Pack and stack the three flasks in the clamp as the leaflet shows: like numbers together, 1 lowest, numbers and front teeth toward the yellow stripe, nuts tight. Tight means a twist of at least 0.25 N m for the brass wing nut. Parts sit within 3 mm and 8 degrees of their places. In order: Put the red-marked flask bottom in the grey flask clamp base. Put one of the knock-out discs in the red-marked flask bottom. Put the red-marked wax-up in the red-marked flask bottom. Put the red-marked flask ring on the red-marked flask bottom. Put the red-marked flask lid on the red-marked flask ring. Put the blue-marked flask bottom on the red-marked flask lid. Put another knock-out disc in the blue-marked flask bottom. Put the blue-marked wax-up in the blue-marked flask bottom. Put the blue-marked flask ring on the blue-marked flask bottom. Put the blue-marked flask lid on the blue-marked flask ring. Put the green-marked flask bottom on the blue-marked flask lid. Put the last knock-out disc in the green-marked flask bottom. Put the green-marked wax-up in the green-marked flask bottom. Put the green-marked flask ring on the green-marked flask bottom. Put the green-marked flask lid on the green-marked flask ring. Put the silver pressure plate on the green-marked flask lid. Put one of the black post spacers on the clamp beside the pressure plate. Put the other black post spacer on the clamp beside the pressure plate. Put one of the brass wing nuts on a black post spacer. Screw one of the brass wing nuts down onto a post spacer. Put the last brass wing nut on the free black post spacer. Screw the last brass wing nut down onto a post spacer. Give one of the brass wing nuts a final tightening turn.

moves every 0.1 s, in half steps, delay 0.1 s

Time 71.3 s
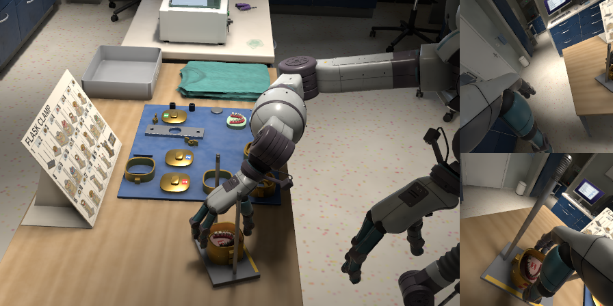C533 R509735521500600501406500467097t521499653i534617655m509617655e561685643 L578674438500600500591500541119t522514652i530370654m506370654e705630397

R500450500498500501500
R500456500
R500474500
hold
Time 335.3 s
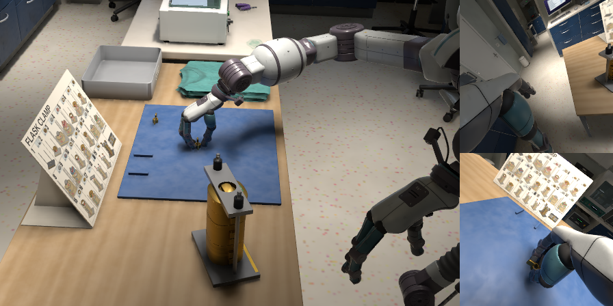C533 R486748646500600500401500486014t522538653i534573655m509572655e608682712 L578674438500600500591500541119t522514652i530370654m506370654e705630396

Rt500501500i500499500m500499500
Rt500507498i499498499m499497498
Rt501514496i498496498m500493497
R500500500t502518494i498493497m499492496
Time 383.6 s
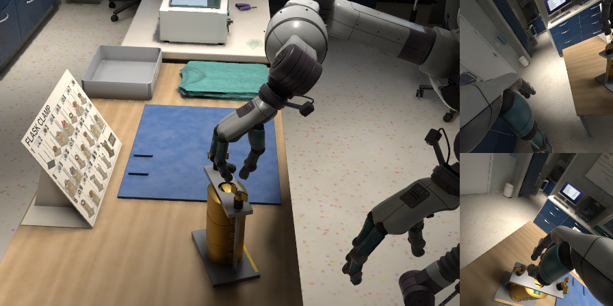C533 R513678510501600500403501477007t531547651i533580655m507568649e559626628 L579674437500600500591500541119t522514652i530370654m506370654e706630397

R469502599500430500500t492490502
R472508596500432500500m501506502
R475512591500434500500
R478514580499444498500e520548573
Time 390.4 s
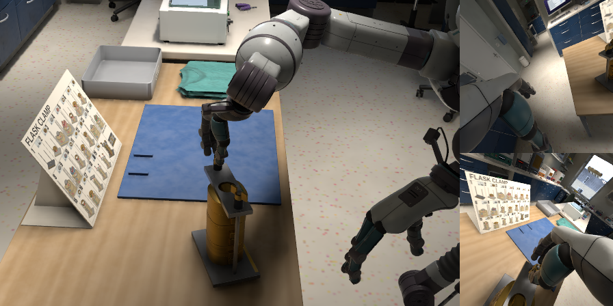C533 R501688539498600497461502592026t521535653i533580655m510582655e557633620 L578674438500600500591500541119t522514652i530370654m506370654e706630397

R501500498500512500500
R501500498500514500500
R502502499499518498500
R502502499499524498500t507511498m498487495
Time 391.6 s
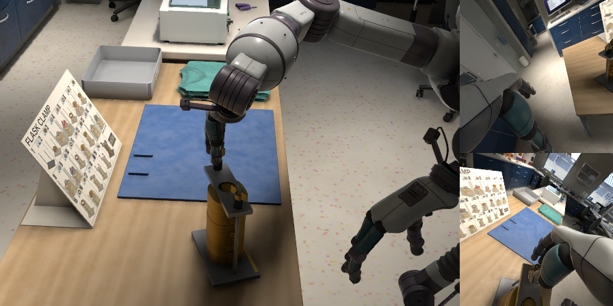C533 R500688540497600499496501600025t521535654i533580655m509581655e559623609 L578674438500600500591500541119t522514652i530370654m506370654e706630397

R501500498499516498500
R502500499498524501500m499486494
R502500499500530500500
R501500498499534498500t507512497
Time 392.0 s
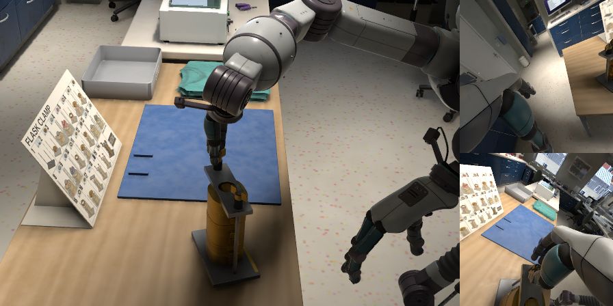C533 R500688540496600499509501600026t520534653i533580655m509581655e560621607 L578674438500600500591500541119t522514652i530370654m506370654e705630397

R503500497499534498500m499486494
R502500499500498500500t510514497m498485494
Rt512514497m498484494
Rt513515497m497484494
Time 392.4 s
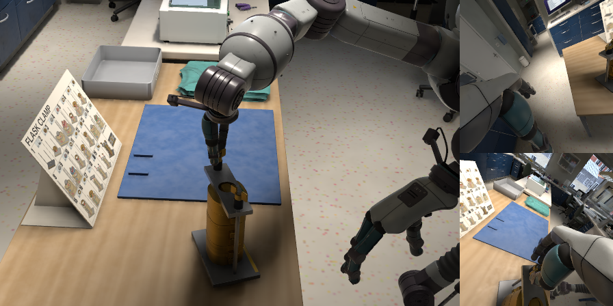C533 R500688541497600500512501599026t519534653i533580655m510581654e561618605 L578674438500600500591500541119t522514652i530370654m506370654e705630397

Rm498484494
Rt512515497
Rt512514497i500501500m498485494e494516502
R501498498500498500500t513513497i500503499m498487494
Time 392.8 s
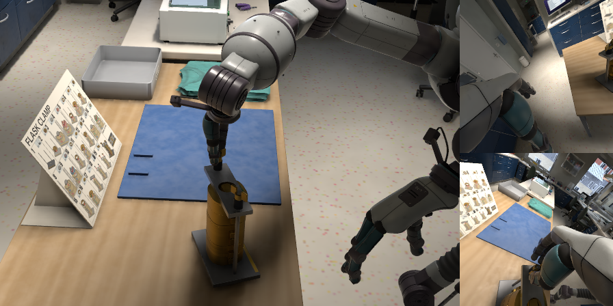C533 R500688540496600500511501599027t519534653i533580655m510582655e561619605 L578674438500600500591500541119t522514652i530370654m506370654e706630397

R501500498500492500500t513512497i500503500m498487494e502492501
R501498498500482500500m498488494e511468501
R501496498500472500500e518452503
R504472499500472500500m498489495e525438505
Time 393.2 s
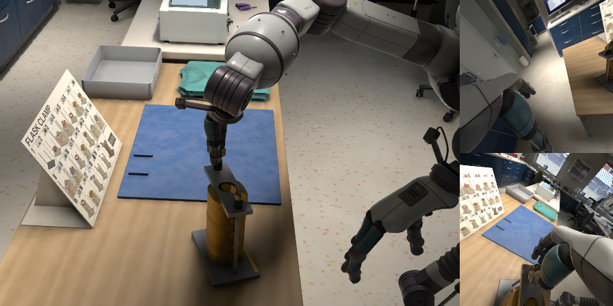C533 R500688540497600500497500600026t523536653i533583655m509580654e563614606 L578674438500600500591500541119t522514652i530370654m506370654e706630397

R509438503500478500500t509509498m499490496e527436513
R531418512498476501500m499491496e529432539
R559428524498470501500t498499500m500496498e531436568
R574438530500464500500t492491502m501509504e535438581
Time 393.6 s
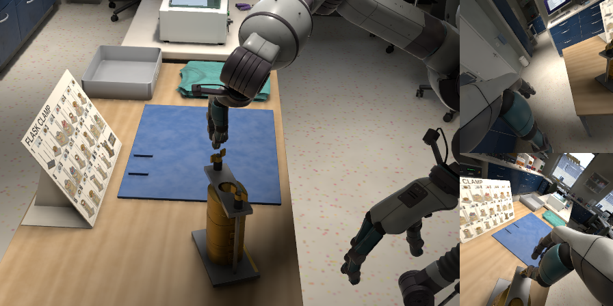C533 R506675542496600498477501597013t531543651i533583655m507572650e569600614 L578674437500600500591500541119t522514652i530370654m506370654e706630397

R577444533500460500500t490490502m501511504e535446583
R567448528500464500500t493492502m501509504e536452577
R557456525499468498500
R540470515501478498500
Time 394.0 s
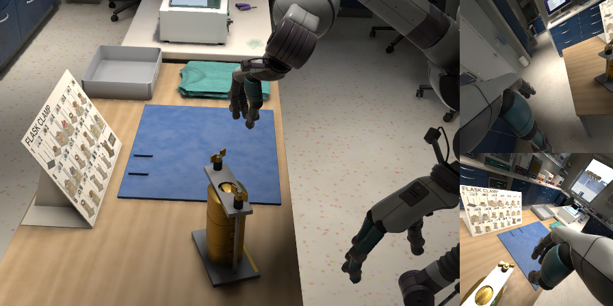C533 R519666548496600497455500589029t522534653i533583655m509582654e574592627 L578674438500600500591500541119t522514652i530370654m506370654e706630397

R521484508501488498500
R507496502
hold
hold
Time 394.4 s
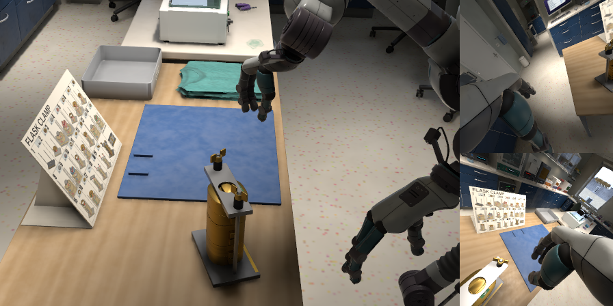C533 R523663549497600498448500585030t521532654i533583655m509583655e577589633 L578674438500600500591500541119t522514652i530370654m506370654e706630397

hold
hold
hold
R500500500
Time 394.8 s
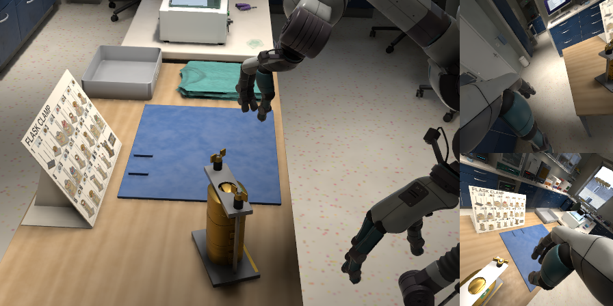C533 R523662550498600498448501585030t521532654i533583655m509583655e577589633 L578674438500600500591500541119t522514652i530370654m506370654e706630397

hold
hold
hold
hold
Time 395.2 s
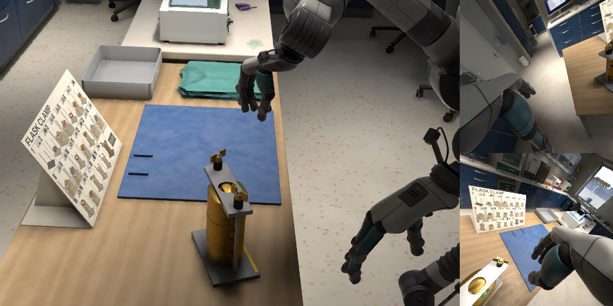C533 R523663549498600498448501585030t521532654i533583655m509583655e577589633 L578674438500600500591500541119t522514652i530370654m506370654e706630397

done
